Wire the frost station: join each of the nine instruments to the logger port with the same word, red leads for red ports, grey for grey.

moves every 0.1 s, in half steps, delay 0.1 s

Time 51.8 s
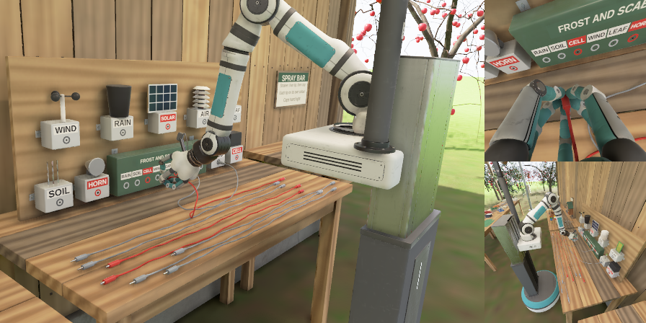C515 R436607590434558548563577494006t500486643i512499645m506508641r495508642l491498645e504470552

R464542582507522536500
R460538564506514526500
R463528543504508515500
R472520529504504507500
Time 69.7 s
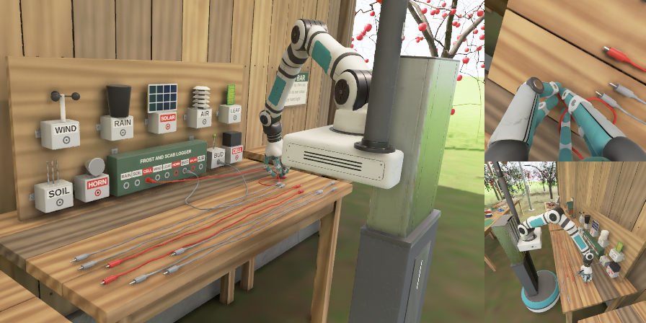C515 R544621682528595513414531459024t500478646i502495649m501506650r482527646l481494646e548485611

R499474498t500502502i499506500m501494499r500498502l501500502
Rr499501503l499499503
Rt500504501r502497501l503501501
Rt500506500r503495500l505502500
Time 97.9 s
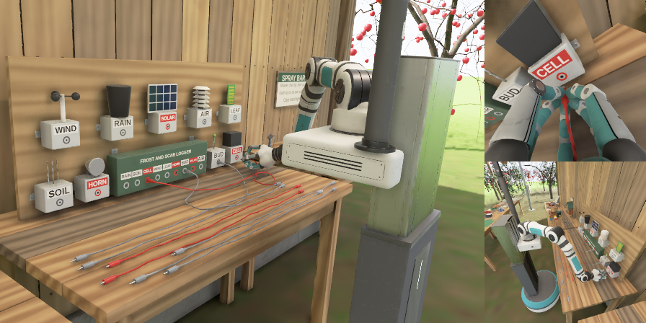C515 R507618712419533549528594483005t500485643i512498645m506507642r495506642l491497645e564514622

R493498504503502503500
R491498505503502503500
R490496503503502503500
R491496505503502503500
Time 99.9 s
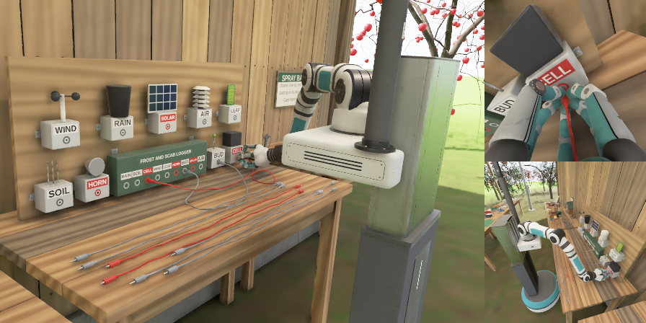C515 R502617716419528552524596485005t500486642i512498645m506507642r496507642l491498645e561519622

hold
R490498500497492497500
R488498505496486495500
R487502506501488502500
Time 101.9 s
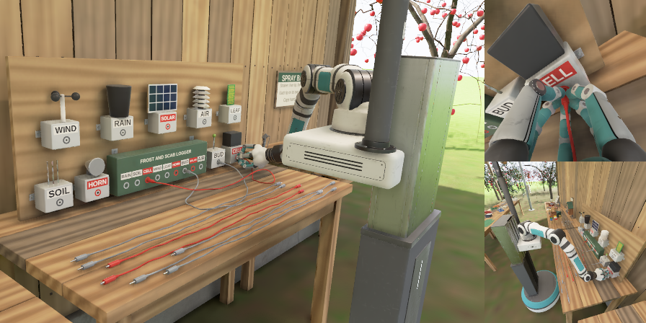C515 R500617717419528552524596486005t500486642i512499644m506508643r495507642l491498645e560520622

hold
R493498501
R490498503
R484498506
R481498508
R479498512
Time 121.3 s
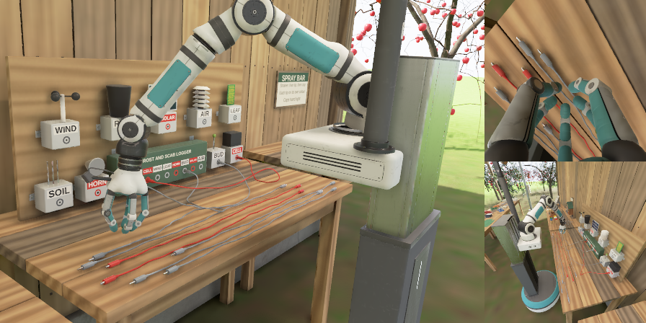C515 R421614507490599487561516577029t500477647i522493647m513518646r487518646l478493646e497478525

hold
hold
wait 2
R488510479500496500500
R474522459500494500500
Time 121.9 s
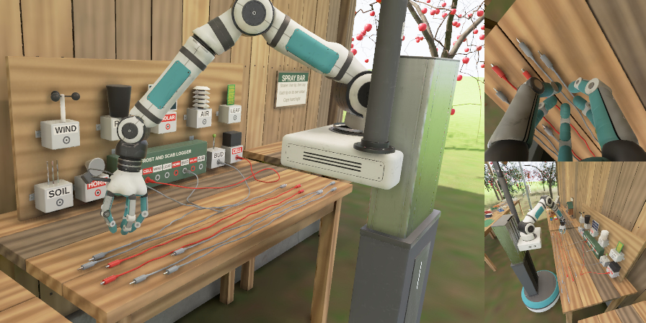C515 R421615507490599487561517577029t500477647i522493647m513518646r487518646l478493646e497479525

R469528450500494500500
R472524453501494502500
R480524467
R489524481500498500500
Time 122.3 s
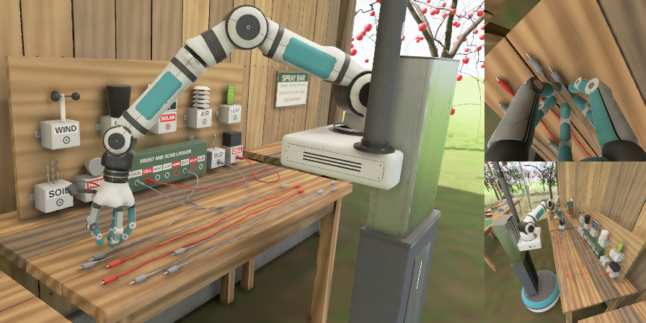C515 R414620498491599487558516580029t500477647i522493647m513518646r487518646l478493646e493488520

R496520493
R500514497
R503510500
R503510500
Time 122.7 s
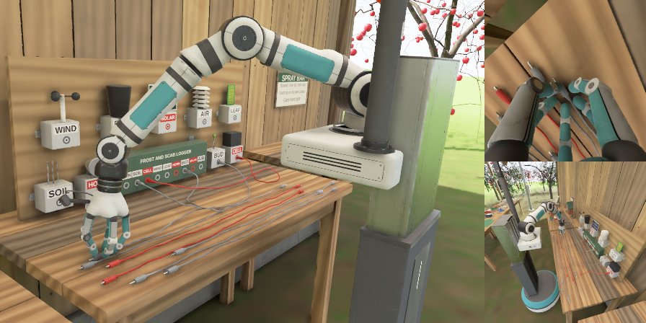C515 R412625495491599487557516581028t500478646i522493647m513518646r487518646l478493646e491493518

R503510497t500498501
R502510496
R501510494500500500500t500496502
R499510493498500501500t500497503i498501500m499499500r501499500l501500500
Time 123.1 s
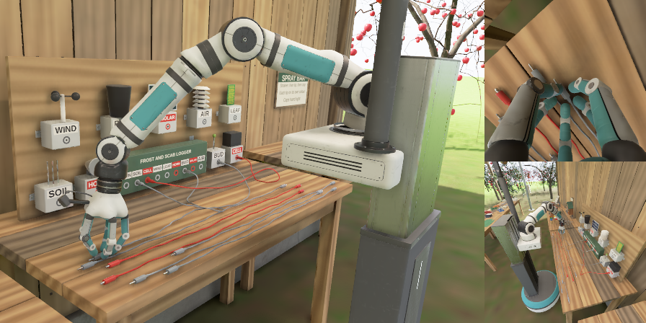C515 R411625494490599486557517580027t500480645i522493647m513518646r487518646l478493646e491494518

R501510492495500504500t500502502i495502500m497496500r503496500l505501500
R501506492491500505500t500503501i495502500
R501508492489498506500t500497501i494502499m497496500r502496500l505501500
R498508491488500507500i494502500m501500500r499500500l505502500
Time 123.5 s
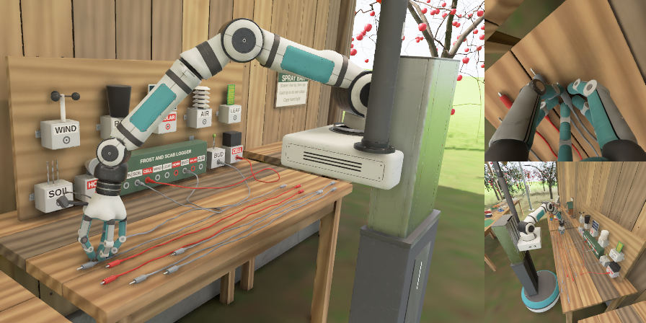C515 R410626492487598482556522580021t500483645i518494647m511516647r489516646l481494647e491495518

R499508493488500507500i495502500m501501500r500501500l505502500
R499506496489500509500i495501500l505502500
R500502497491500508500i494502499l505502499
R502500499494500505500i499500499r499503501l505502499
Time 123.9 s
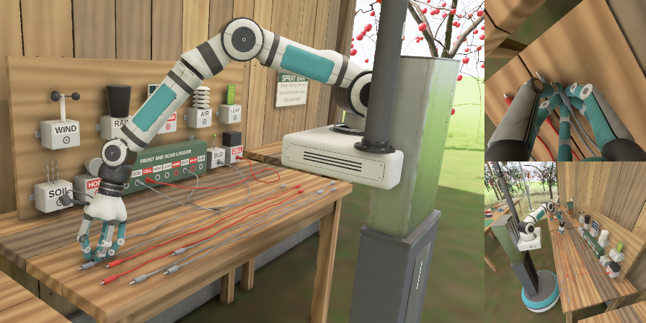C515 R409626491481595474555532578021t500478646i513496647m510514645r489513645l486496647e491494520

R502496499495500504500t500511495i484505490m492490494r508490494l515505490
R503492497t500522488i470509476m483478482r517478482l529509477
R503488500t500528480i461512462m478470469r522470469l538511463
R504484502t500520485r521473471
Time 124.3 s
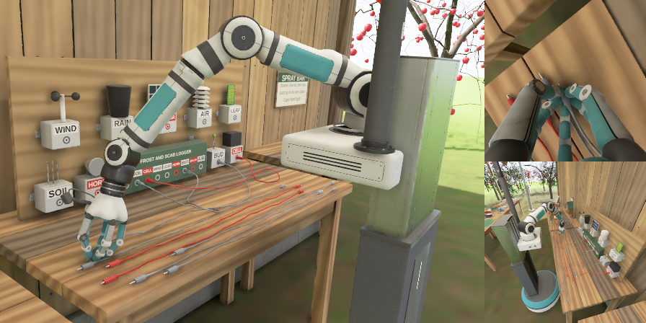C515 R409626490479593471554536576012t500486643i511497646m509511644r491511644l489497646e491493520

R504482502t500517488i461512462m479474472r520475473l537511464
R503476500t500516489i463511465m479475473l536511466
R504466502i463511464
R505462503t500515489
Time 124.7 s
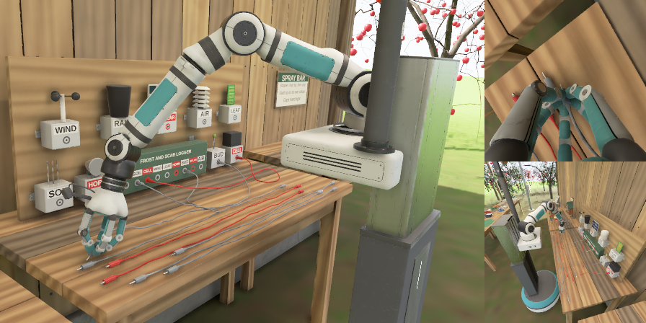C515 R409622490479593471554536576008t500489641i511497646m508509643r492509643l490498645e492490521

R504474502i462511463l536511465
R503490500
hold
hold
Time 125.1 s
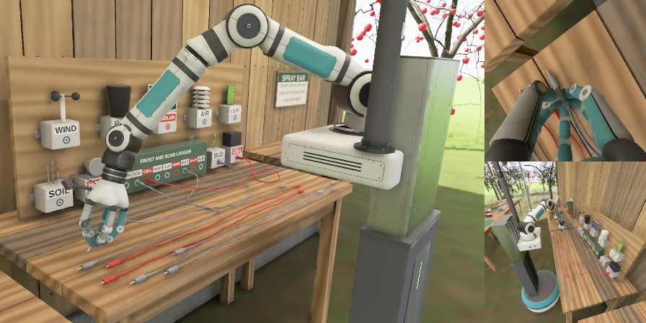C515 R409617491479593471554536576008t500489641i511497646m508509643r492509642l490498645e494486521

hold
hold
hold
Rt500515490m479476473r520476474
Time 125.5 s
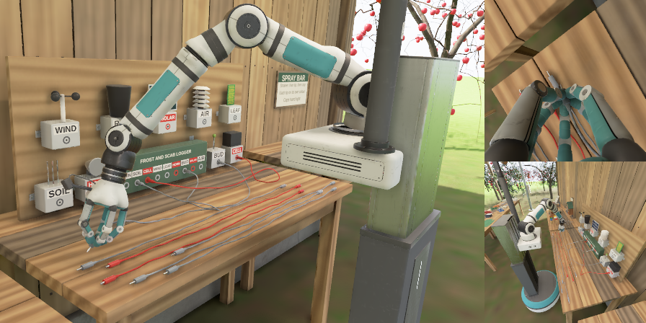C515 R409617491479593471554536576008t500489641i511497646m508509643r492509642l490498645e494486521

hold
hold
hold
hold
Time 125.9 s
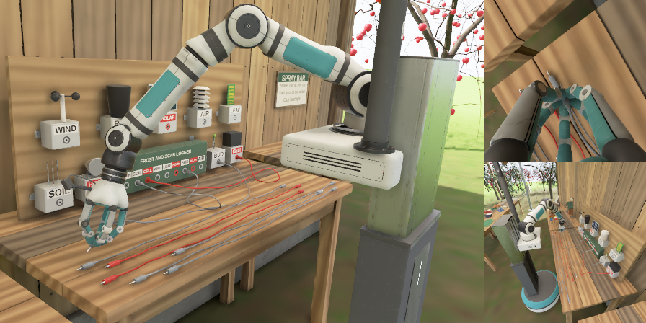C515 R409617491479593471554536576008t500489641i511497646m508509643r492509643l490498645e494486521

hold
Rt500514491i462512462r521476474l536512464
hold
hold
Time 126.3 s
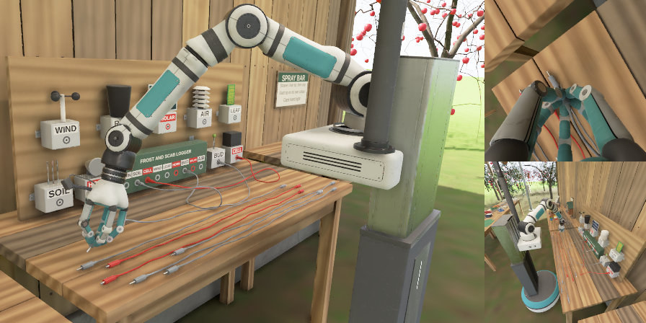C515 R409617491479593471554536576008t500489641i511497646m508509643r492509643l490498645e494486521

R493472516498510504500
R486448533496524511500
R481446547496540517500
R481462552494552518500
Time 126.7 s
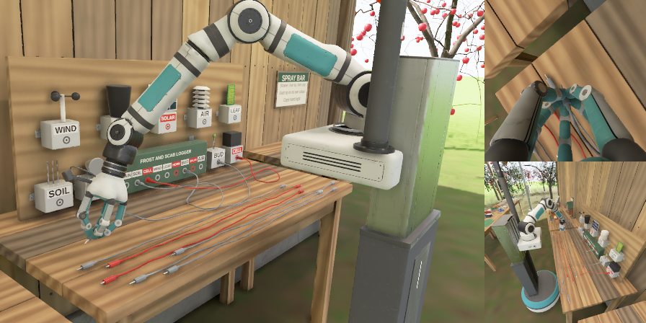C515 R407612494473592472559539571008t500489642i511498646m508509643r492509643l490498645e496482523

R479476556495558519500
R476486559497560521500
R476494559498560523500t500513491i461511461m478476473r521477474
R476502562499558521500
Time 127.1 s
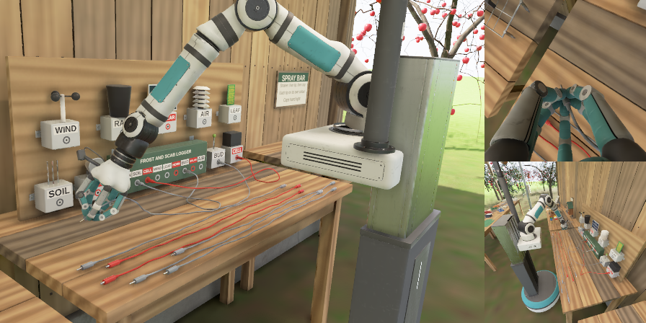C515 R401606506451586485576551540008t500489642i511498646m508509643r492509643l490498645e499476525

R476508562501558523500
R474512560502560524500
R471514555503558526500t500519486i462511464m480474472r519474473l537510465
R465516552505556527500
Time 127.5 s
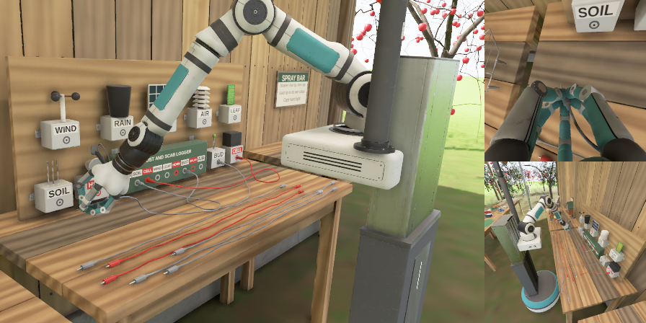C515 R394607520436576510577564505008t500489642i511497646m508509643r492509643l490498645e497479523

R461518548504556530500
R459520544504554530500
R455524545501546530500
R452528545502538527500
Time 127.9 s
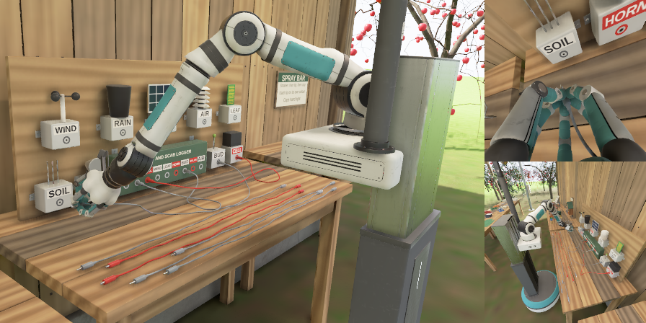C515 R385611532432561540558579478007t500489641i511497646m508509643r492509642l490497645e491493519

R459526539501524520500
R472518526499510511500
R485508513499502506500
R494502505
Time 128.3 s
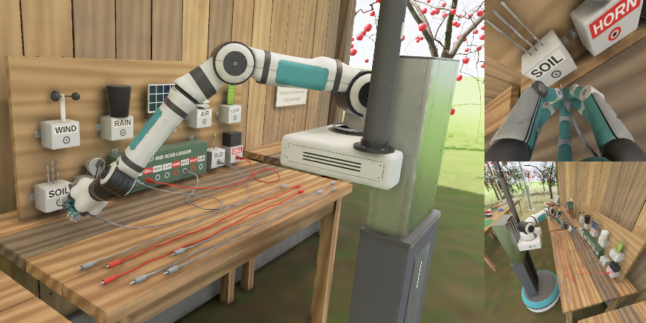C515 R376616541433552553541586468007t500489641i511497646m508509643r492509642l490497645e487509520

hold
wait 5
R503496500
R502496499
hold
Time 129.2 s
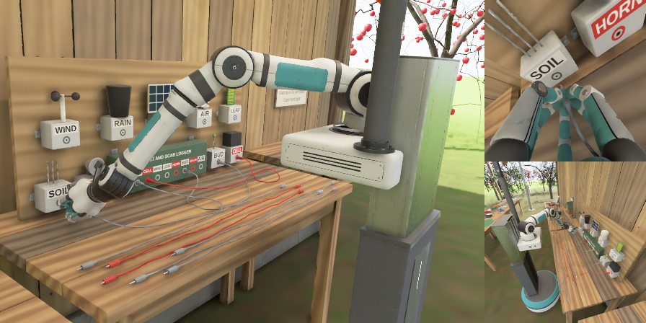C515 R375617542432551553540586469007t500489641i511497646m508509643r492509642l490497645e487510520

hold
hold
R501496502
R498496504
R495496507501500502500
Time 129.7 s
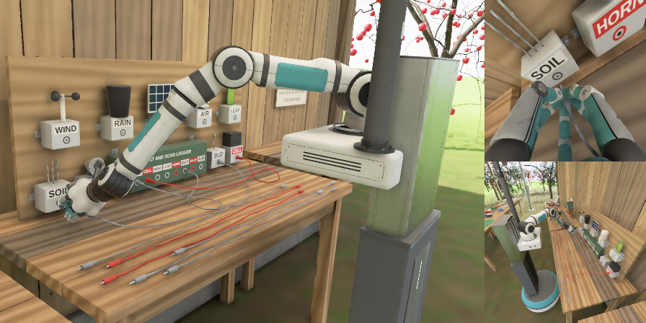C515 R375617542432551553540586469007t500489641i511497646m508509643r492509642l490497645e487510520

R492496506
R492496506
R494498508500500503500
R494496508
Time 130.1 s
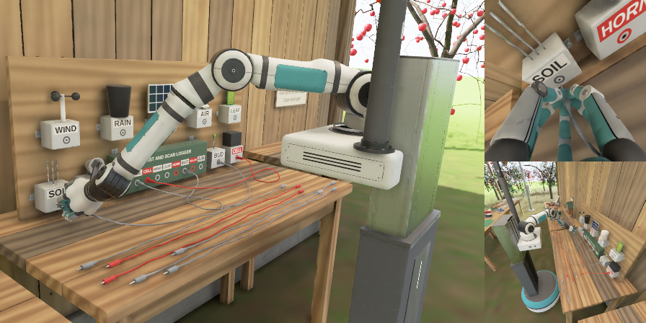C515 R373616543432550554540586469007t500489641i511497646m508509643r492509642l490497645e487512521

R495496507
R494496505
R494498505
R494498508
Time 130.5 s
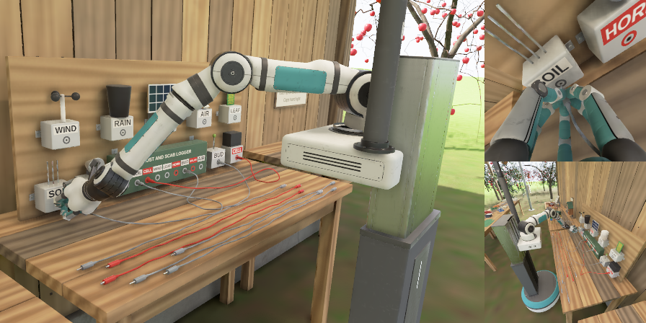C515 R371616545432550554539587469007t500489641i511497646m508509643r492509642l490497645e486514522

R494498508
R492496506
R492496506
R492496509
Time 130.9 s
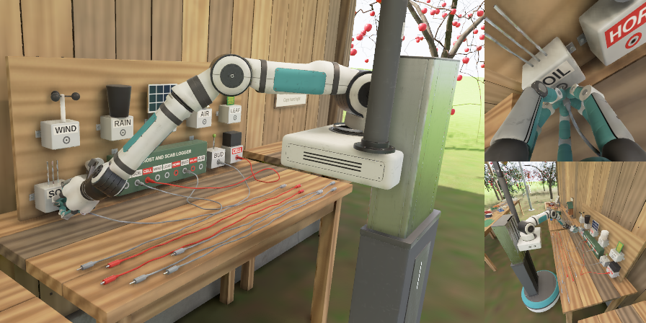C515 R369616546432550554539587469007t500489641i511498646m508509643r492509642l490497645e486515523

R490496510
R488496510
R486496511
R487496513
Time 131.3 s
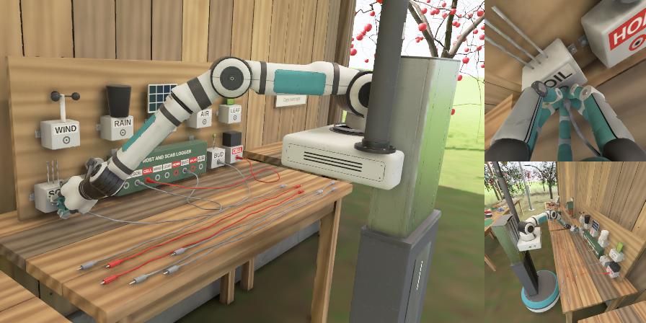C515 R368616547432550554539587469007t500490641i511498646m508510643r492509642l490498645e486517523

R486496514
R482496515
R478496518
R500500503500500500500
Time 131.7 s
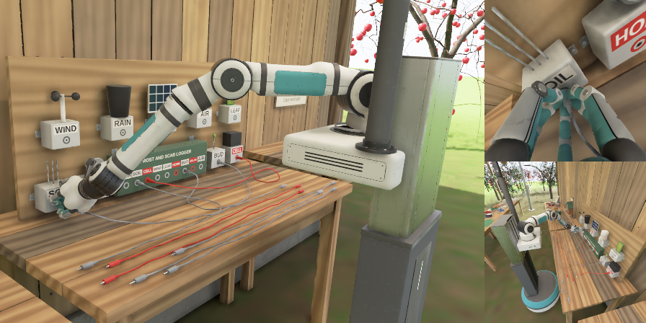C515 R367616547432550554539587469007t500491640i511499645m508510643r492510643l490499645e486518524

R501498502
hold
hold
hold
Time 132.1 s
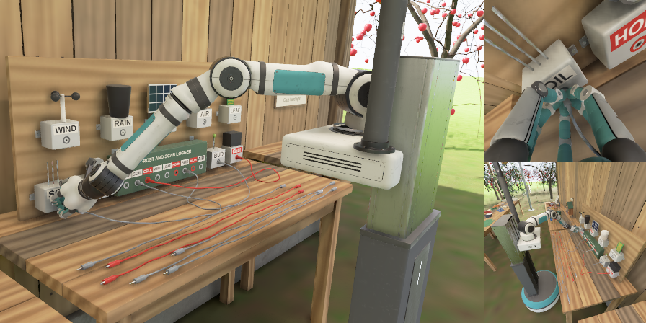C515 R367616547432550554539587469007t500491640i511499645m508510643r492510643l490498645e486517523

hold
Rt500515489i466509471m482477477r517477478l532509472
R500496503t500506496i484504490m492489492r508489492l515504490
Rt500499500i499500500m500499500r500499500l501500500
Ri501500500m500501500r500500499l499500500
R501496502r500500499
R507496499t500499500i500500499m500500499r500500499l500500499
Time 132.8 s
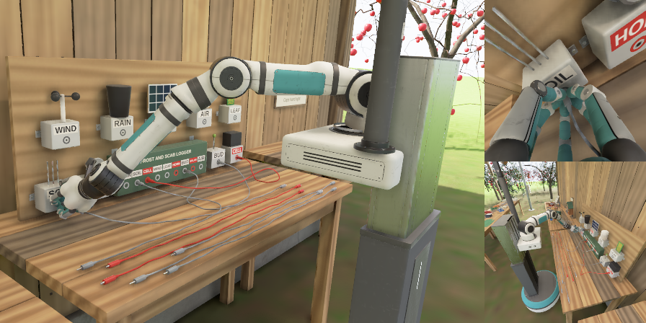C515 R367616547432550554539587469011t500489641i513498647m510512644r491511644l488498646e486517523

R524492485t500498500i501499499m501500499r499501499l499500499
R543486470500498500500t500497500i501499499m501501499l498499499
R555472460501488489500
R558462457501478476500t500496502i504498500m501503501r498503501l495498500
